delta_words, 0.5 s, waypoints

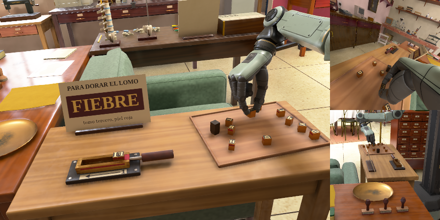R 223 378 658, 5 97 -26, -94 -4 -34, 5, tips 19 39 148, 21 72 150, 8 52 79, -13 50 71. Camera 1213, -4 49 87, 100 7 0

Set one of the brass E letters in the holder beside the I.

R left 101 up 26 near 43 cw 29 close 5t501510497i501491497m500501498r500503497
